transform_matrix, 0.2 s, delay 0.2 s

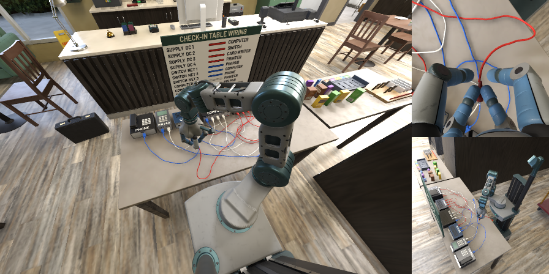R 398 85 147, -1 -1 -100, -3 100 -1, 22, tips 0 -28 158, 28 0 157, 0 14 159, -14 0 159. Base. Head -17 54. Camera 10 142 719, 56 -17 -81, -30 -95 0
matrix: -1.000 -0.026 -0.014 0.398 -0.026 1.000 -0.008 0.085 0.015 -0.008 -1.000 0.147; gripper: 0.022; thumb: 0.000 -0.028 0.158; index: 0.028 0.000 0.157; middle: 0.000 0.014 0.159; ring: -0.014 0.000 0.159
base: 0.000 0.000 0.000
head: -0.301 0.941

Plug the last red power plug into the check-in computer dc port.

matrix: -0.974 0.224 -0.025 0.447 0.225 0.974 -0.014 -0.019 0.021 -0.019 -1.000 0.140; gripper: 0.007; middle: 0.000 0.002 0.153; ring: -0.003 0.000 0.154
head: -0.300 0.941
